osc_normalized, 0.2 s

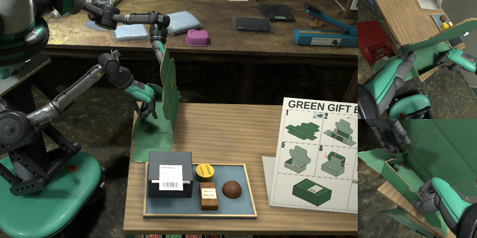R 522 32 859, -2 -2 -100, 86 51 -3, 0, tips 15 37 123, 21 50 125, 4 48 122, -12 45 121, -27 88 110. L 468 172 904, -32 -80 -51, -86 2 51, 36, tips 55 -104 74, 17 -152 84, -3 -158 95, -17 -145 97, -40 -123 85. Base. Camera 975 -830 1639, -27 72 -64, 92 39 6

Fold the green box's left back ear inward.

[0.000, 0.000, 0.000, 0.000, 0.000, 0.000, 1.00, 0.000, 0.000, 0.000, 0.000, 0.000, 0.000, 0.000, 0.000, 0.000, 0.000, 0.000, 0.000, 0.000, 0.000, 0.000, 0.088, -0.032, -0.001, -0.005, 0.007, -0.033, 0.56, 0.000, 0.000, 0.000, 0.000, 0.001, 0.000, 0.013, 0.004, 0.003, 0.000, 0.000, 0.000, 0.000, 0.000, 0.000, 0.001, -0.001, -0.002]
